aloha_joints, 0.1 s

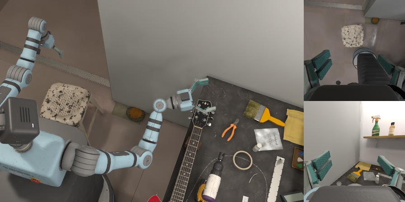R joints 25 36 89 -53 -61 68, 494 -607 1132, 44 -88 18, -90 -44 0, 120. L joints 69 0 46 0 -115 0, 552 212 982, 0 0 -100, 0 -100 0, 120. Torso joints 349. Camera -211 -486 2397, 42 8 -90, 28 -96 4
[1.202, -0.001, 0.805, -0.002, -2.006, 0.000, 1.00, 0.441, 0.628, 1.549, -0.922, -1.069, 1.187, 1.00, 0.349]

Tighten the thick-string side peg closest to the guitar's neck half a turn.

[1.203, 0.000, 0.801, 0.000, -2.005, 0.000, 1.00, 0.571, 0.433, 1.478, -1.128, -1.202, 1.182, 1.00, 0.349]
